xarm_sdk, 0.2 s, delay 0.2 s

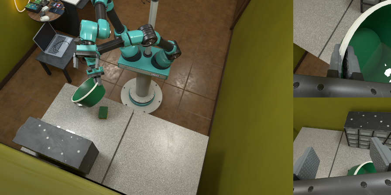R 662 -196 584, 88 23 -42, 24 -97 -2, 94. L 599 -197 310, 71 45 -54, 27 -88 -38, 8. Camera 1168 176 1408, -46 -4 -89, -25 96 8
right.set_servo_cartesian([662.3, -196.3, 584.0, -176.6, -65.2, 11.0])
right.set_gripper_position(850)
left.set_servo_cartesian([598.8, -197.0, 309.6, -144.8, -48.5, -10.7])
left.set_gripper_position(68)

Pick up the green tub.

right.set_servo_cartesian([662.3, -196.2, 584.0, -176.6, -65.2, 11.0])
left.set_servo_cartesian([596.4, -201.5, 312.8, -142.7, -48.7, -12.2])
left.set_gripper_position(2)
